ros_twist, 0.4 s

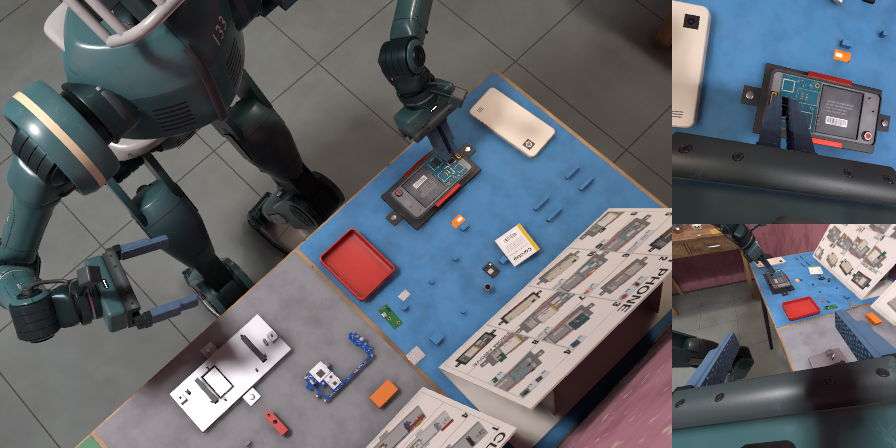R 287 -232 201, 34 88 -32, 94 -30 18, 110. L 420 267 41, 57 -3 -82, -6 -100 0, 8. Base. Camera 791 -321 1400, -29 24 -93, 73 68 -5

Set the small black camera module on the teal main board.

right_twist: {linear: {x: 0.000, y: 0.000, z: 0.000}, angular: {x: 0.00, y: 0.00, z: 0.00}}
right_gripper: {position: 0.110}
left_twist: {linear: {x: -0.001, y: -0.001, z: -0.009}, angular: {x: 0.00, y: 0.00, z: 0.00}}
left_gripper: {position: 0.008}
cmd_vel: {linear: {x: 0.000, y: 0.000}, angular: {z: 0.000}}
